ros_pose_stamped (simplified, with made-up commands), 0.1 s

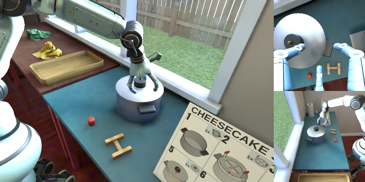R 365 -473 241, 30 -14 -94, -89 -40 -22, 87, tips 0 -51 146, 45 25 146, -44 26 146. Base. Camera -197 -688 646, 74 33 -59, 45 -89 6
pose: {position: {x: 0.3654, y: -0.4732, z: 0.2407}, orientation: {x: -0.821, y: 0.545, z: -0.166, w: 0.026}}
gripper: {position: 0.0867}
thumb: {thumb_x: 0.0000, thumb_y: -0.0513, thumb_z: 0.1460}
index: {index_x: 0.0450, index_y: 0.0254, index_z: 0.1464}
middle: {middle_x: -0.0442, middle_y: 0.0256, middle_z: 0.1463}
base: {forward: 0.0000, left: 0.0000, turn_left: 0.000}

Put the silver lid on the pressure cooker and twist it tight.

pose: {position: {x: 0.3511, y: -0.4861, z: 0.2231}, orientation: {x: -0.779, y: 0.591, z: -0.205, w: 0.031}}
gripper: {position: 0.0863}
thumb: {thumb_x: 0.0000, thumb_y: -0.0512, thumb_z: 0.1460}
index: {index_x: 0.0445, index_y: 0.0250, index_z: 0.1466}
middle: {middle_x: -0.0445, middle_y: 0.0257, middle_z: 0.1463}
base: {forward: 0.0000, left: -0.0001, turn_left: 0.000}
